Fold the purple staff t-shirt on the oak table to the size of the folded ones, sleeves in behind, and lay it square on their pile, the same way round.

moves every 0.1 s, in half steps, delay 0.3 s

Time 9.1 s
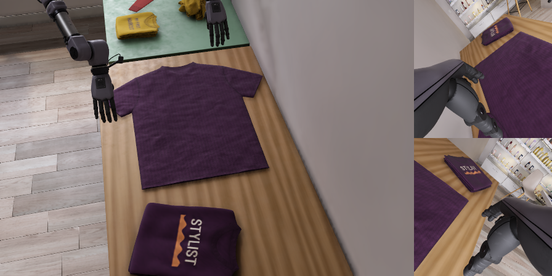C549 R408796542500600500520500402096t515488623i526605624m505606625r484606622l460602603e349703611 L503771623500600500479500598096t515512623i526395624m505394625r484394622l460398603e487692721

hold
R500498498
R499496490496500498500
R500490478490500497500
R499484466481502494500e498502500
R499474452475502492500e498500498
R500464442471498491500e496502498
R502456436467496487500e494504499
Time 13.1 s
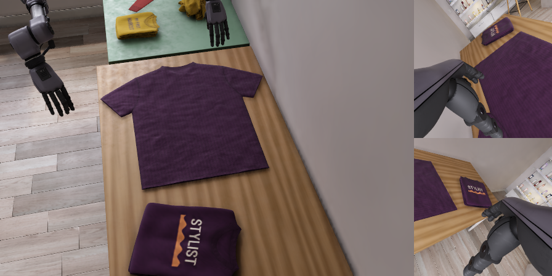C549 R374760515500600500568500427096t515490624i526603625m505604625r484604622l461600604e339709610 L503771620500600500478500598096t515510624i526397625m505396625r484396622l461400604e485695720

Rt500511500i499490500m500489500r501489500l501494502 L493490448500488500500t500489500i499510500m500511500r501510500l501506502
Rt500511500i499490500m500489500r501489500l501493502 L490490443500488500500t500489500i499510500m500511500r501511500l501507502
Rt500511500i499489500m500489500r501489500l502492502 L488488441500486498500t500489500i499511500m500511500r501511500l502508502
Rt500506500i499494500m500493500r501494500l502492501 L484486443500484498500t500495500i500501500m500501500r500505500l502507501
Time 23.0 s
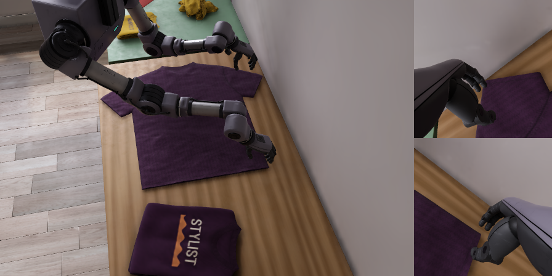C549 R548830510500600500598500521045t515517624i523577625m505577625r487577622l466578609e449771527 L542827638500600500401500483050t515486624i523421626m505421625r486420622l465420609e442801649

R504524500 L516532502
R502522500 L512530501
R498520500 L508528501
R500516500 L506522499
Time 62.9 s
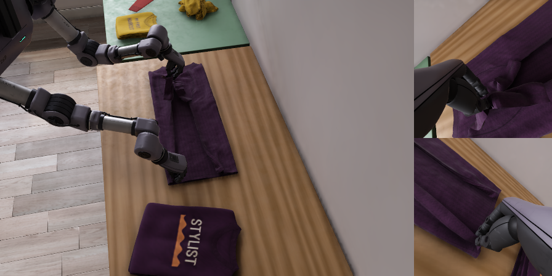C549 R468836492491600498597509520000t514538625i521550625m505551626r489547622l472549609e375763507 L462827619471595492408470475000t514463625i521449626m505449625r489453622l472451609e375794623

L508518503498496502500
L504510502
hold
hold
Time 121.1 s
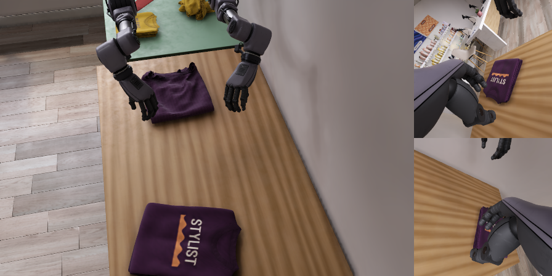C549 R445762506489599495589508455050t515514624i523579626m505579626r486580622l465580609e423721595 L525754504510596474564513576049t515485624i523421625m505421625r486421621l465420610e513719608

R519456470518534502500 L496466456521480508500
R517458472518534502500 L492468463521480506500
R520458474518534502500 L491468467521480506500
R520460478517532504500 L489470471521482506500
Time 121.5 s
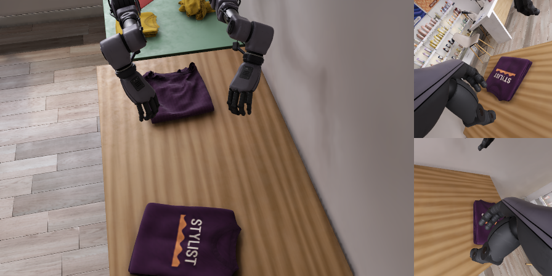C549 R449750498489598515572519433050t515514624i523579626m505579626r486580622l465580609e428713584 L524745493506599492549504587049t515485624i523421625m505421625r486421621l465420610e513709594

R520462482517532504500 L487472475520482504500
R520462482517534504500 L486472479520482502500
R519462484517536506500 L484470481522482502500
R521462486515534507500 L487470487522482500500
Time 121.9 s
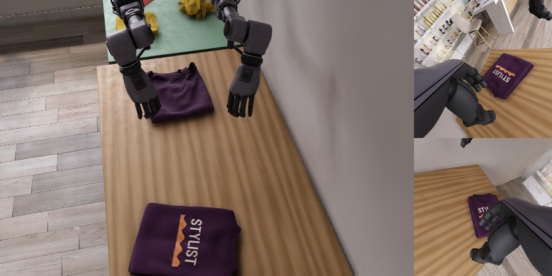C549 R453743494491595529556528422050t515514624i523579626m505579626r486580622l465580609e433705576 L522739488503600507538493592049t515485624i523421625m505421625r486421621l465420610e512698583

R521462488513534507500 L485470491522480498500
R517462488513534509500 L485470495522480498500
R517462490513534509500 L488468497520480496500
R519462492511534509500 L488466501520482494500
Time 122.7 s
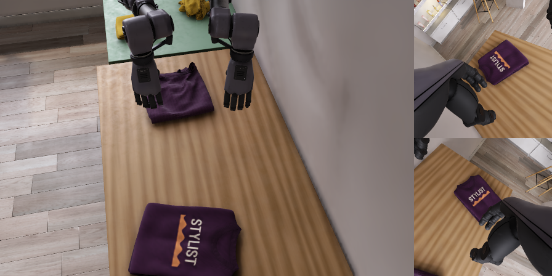C549 R461726490502587549506549413050t515514624i523579626m505579626r486580622l465580609e441686564 L516725486500592538510462592049t515485624i523421625m505421625r486421621l465420610e509672569

R502498500
L500500502
hold
L500500500
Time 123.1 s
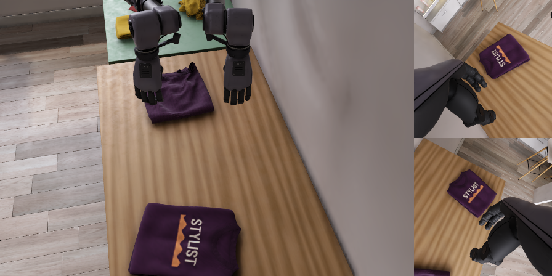C549 R463723489504586551496551414050t515514624i523579626m505579626r486580622l465580609e442683563 L515722487500591542504458591049t515485624i523421625m505421625r486421621l465420610e508668568

hold
hold
R500504500 L500504500
R500510500e500512502 L500510500e500502498
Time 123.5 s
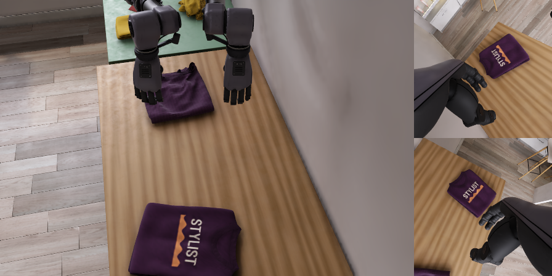C549 R463723489504586551496551414050t515514624i523579626m505579626r486580622l465580609e442683563 L515722487500591542504458591049t515485624i523421625m505421625r486421621l465420610e508668568

R500516500e500520502 L500516500e500512498
R500522502e500526500 L500522500e500522498
R500526500e500530500 L500528500e500528500
R500534500e500538500 L500534500e500534500
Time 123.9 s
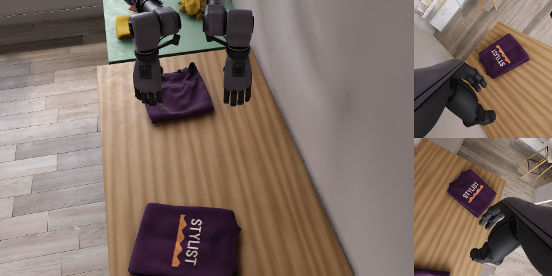C549 R463725489504586551496551414050t515514624i523579626m505579626r486580622l465580609e442685563 L515724487500591542504458591049t515485624i523421625m505421625r486421621l465420610e508670568

R500540500e500542500 L500540502e500538500
R500546500e500542502 L500546502e500538500
R500550500e498542502 L500550500e500536500
R500544500e500542500 L500544500e500536498
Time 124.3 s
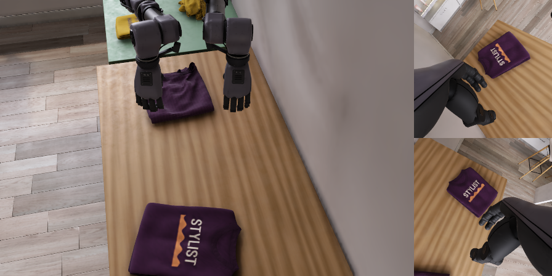C549 R463733489504586551496551414050t515514624i523579626m505579626r486580622l465580609e442692563 L515733487500591542504458591049t515485624i523421625m505421625r486421621l465420610e508677568

R500540500e500542500 L500538500500500500500e500538500
R500538500e500542500 L500540500e500540500
R500540500e500542500 L500540500e500540500
R500542500e500542500 L500542500e500540500
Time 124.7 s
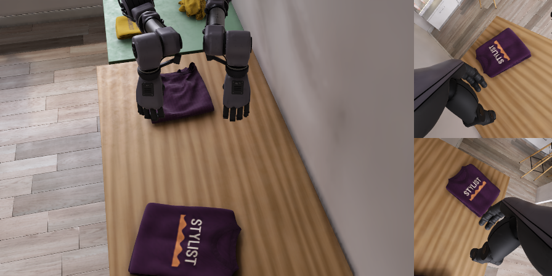C549 R463743489504586551496551414050t515514624i523579626m505579626r486580622l465580609e442701563 L515743487500590543504457590049t515485624i523421625m505421625r486421621l465420610e508685568

R500540500e500542500 L500540500e500540500
R500542500e500542500 L500542500e500540500
R500542498e500542500 L500542500e500542500
R500542500e500542500 L500542500e500542500
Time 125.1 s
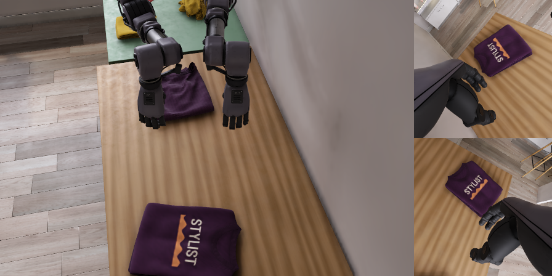C549 R462751489504586551496551414050t515514624i523579626m505579626r486580622l465580609e442710563 L515751487500590543504457590049t515485624i523421625m505421625r486421621l465420610e508694568

R500538500e500542500 L500538500e500540500
R500540500e500542500 L500540500e500540500
R500540500e500542500 L500542500e500542500
R500540500e500542500 L500540500e500540500
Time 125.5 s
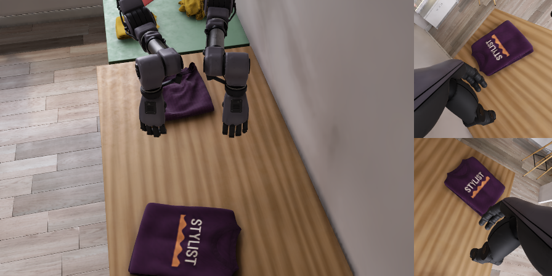C549 R462761489504586551496551414050t515514624i523579626m505579626r486580622l465580609e442719563 L515761487500591543504457590049t515485624i523421625m505421625r486421621l465420610e508703568

R500542500e500544500 L500542500e500544500
R500542500e500544502 L500542500e500542500
R500544500e500544502 L500544500e500542500
R500544500e500544500 L500542500e500544500
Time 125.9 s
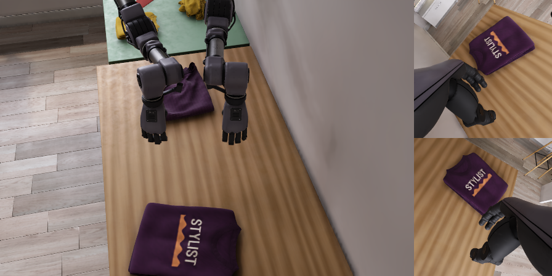C549 R462769489504586551496551414050t515514624i523579626m505579626r486580622l465580609e442728563 L515769487500591543504458590049t515485624i523421625m505421625r486421621l465420610e508712568

R500540500e500542500 L500540500e500542500
R500542500e500544500 L500544500e500544500
R500544500e500544502 L500546500e500544500
R500544500e500544500 L500542500e500542500
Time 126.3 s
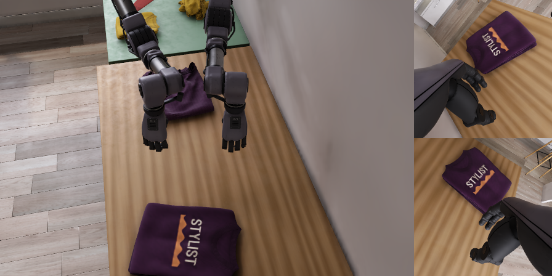C549 R462779489504586551496551414050t515514624i523579626m505579626r486580622l465580609e442738563 L515778487500591543504457590049t515485624i523421625m505421625r486421621l465420610e508722568

R500544500e500544500 L500542500e500542500
R500544500e500544500 L500544500e500542500
R500540500e500542500 L500542500e500542500
R500542500e500542500 L500542500e500542500
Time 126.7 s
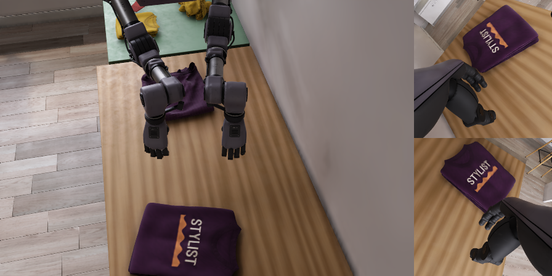C549 R462788489504586551496551414050t515514624i523579626m505579626r486580622l465580609e442747563 L515787487500591543504457590049t515485624i523421625m505421625r486421621l465420610e508731568

R500542500e500542500 L500542500e500542500
R500540500e500540500 L500540500e500542500
R500540500e500542500 L500540500e500542500
R500542500e500544500 L500542500e500544500
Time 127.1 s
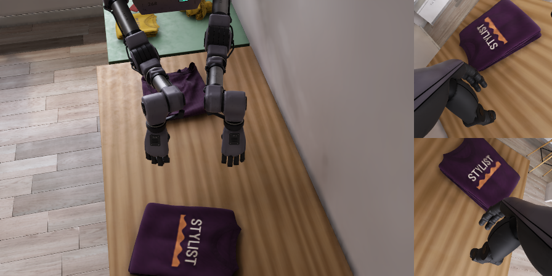C549 R462797489504586551496551414050t515514624i523579626m505579626r486580622l465580609e442757563 L515797487500591543504458590049t515485624i523421625m505421625r486421621l465420610e508740568

R500542500e500544500 L500542500e500542500
R500544500e500544500 L500544500e500542500
R500546500e500544500 L500544500e500544500
R500544500e500544500 L500542500e500544500
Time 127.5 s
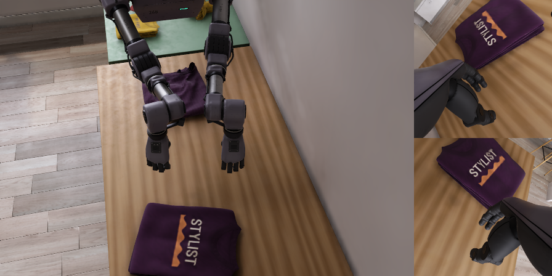C549 R462806489504586551496551414050t515514624i523579626m505579626r486580622l465580609e442766563 L515806487500590543504457590049t515485624i523421625m505421625r486421621l465420610e508750568

R500540500e500542500 L500542500e500544500
R500536500e500540500 L500538500e500542500
R500532500e500538500 L500532500e500540500
R500526500e502534500 L500526500e500536500
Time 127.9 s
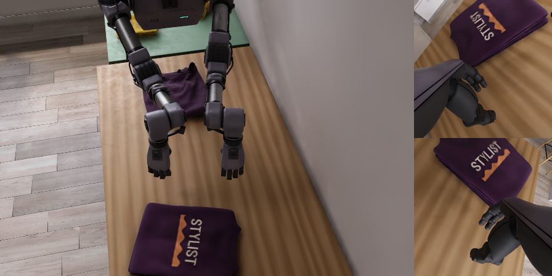C549 R462816489504586551496551414050t515514624i523579626m505579626r486580622l465580609e442775563 L515815487500591543504458590049t515485624i523421625m505421625r486421621l465420610e508759568

R500520500e500524500 L500520500e500524500
R500514498e500514500 L500514500e500514500
R502508498 L500508500
hold
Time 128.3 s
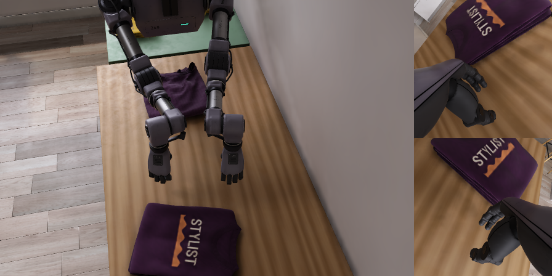C549 R462822490504586551496551414050t515514624i523579626m505579626r486580622l465580609e442782563 L515821487500591542504458590049t515485624i523421625m505421625r486421621l465420610e508767568

hold
hold
hold
B495498503
B486494507
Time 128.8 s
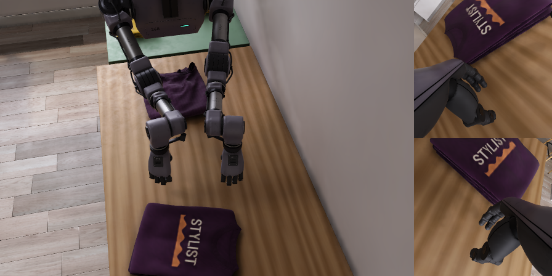C549 R463823489504586551496551414050t515514624i523579626m505579626r486580622l465580609e442783563 L515822487500591542504458590049t515485624i523421625m505421625r486421621l465420610e508767568

B476489512
B467484517
B459480522
B452478525
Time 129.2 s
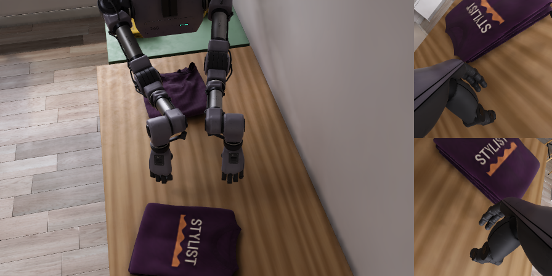C549 R463823495503586551498551414050t515514624i523579626m505579626r486580622l465580609e441783567 L515822495499591542502458591049t515485624i523421625m505421625r486421621l465420610e506767574

B446475528
B443473529
R498500500 B440471531
B440472531
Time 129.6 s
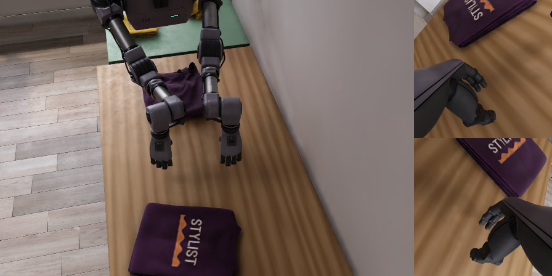C549 R461823513499586551504551414050t515514624i523579626m505579626r486580622l465580609e434783584 L514822515496591542496458590049t515485624i523421625m505421625r486421621l465420610e499767595

B440472531
B442472531
B446474529
L500498496 B449476527
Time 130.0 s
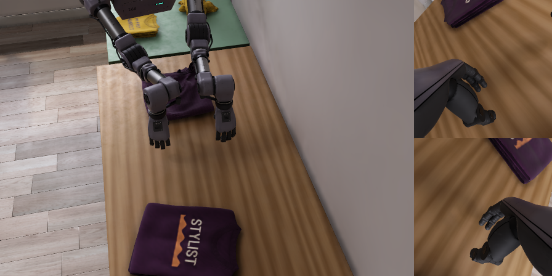C549 R455823540494586551513551415050t515514624i523579626m505579626r486580622l465580609e422783606 L507822549492591542486458589049t515485624i523421625m505421625r486421621l465420610e486768623

B456480522
B463483519
B470486516
B479490511
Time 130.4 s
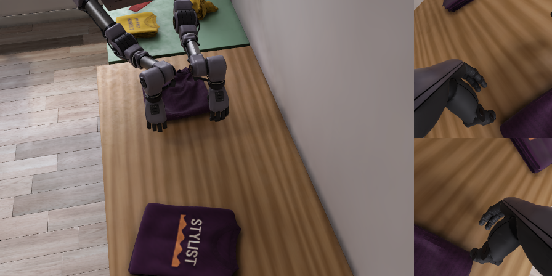C549 R449823559490586550520551416050t515514624i523579626m505579626r486580622l465580609e411783623 L501822572489591541479458588049t515485624i523421625m505421625r486421621l465420610e473768645

B489495506
hold
hold
hold
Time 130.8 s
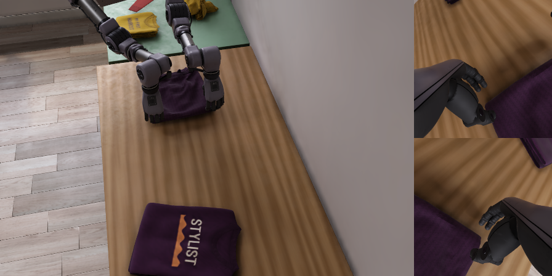C549 R447823566488586550522551417050t515514624i523579626m505579626r486580622l465580609e406783630 L498823580487591541477457587049t515485624i523421625m505421625r486421621l465420610e467768655

hold
hold
hold
hold
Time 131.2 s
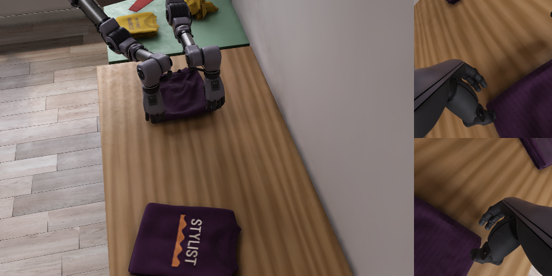C549 R447823566489586550522551417050t515514624i523579626m505579626r486580622l465580609e406783630 L498822579488591541477458587049t515485624i523421625m505421625r486421621l465420610e467767654

R500504502498500498500 L500504500498500500500
R498510502496498496500 L498510502496500498500
R496516504493496495500 L497516506496500498500
R496518504491496493500 L497520506494500497500
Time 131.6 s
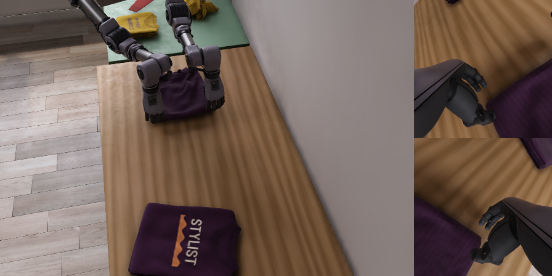C549 R447823566489587549523550416050t515514624i523579626m505579626r486580622l465580609e406784630 L498823579488591540477458588049t515485624i523421625m505421625r486421621l465420610e467768655

R499522506489496491500 L497522506492500497500
R497524506489496489500 L497526506492498497500
R497526506487494489500 L499528508492498497500
R496528504487494489500 L499530506489500495500
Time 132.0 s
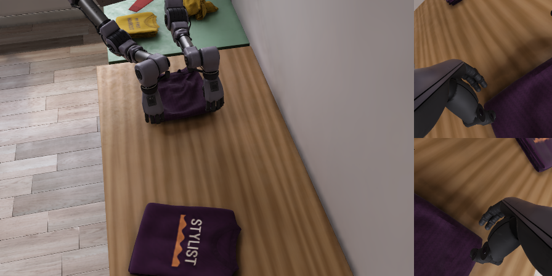C549 R447827566492590543527544414050t515514624i523579626m505579626r486580622l465580609e404790635 L498827580489593536476463590049t515485624i523421625m505421625r486421621l465420610e464778658

R498528504489496491500 L498530504491500495500
R498526502493500495500 L498528502494500499500
R500522500496500498500 L500524500496500498500
R502520500496500498500 L502522500496500498500
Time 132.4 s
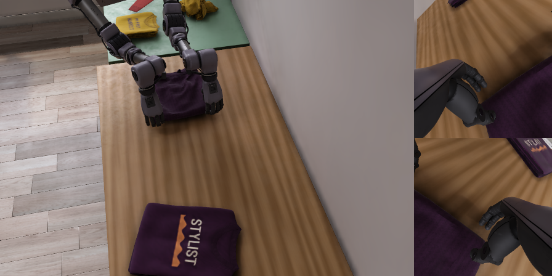C549 R446833567498594535533533412050t515514624i523579626m505579626r486580622l465580609e402798641 L498833582492595529474470592049t515485624i523421625m505421625r486421621l465420610e461787661

R502516500 L500518500
R500512500 L500514500498500500500
R500506500
R500502500
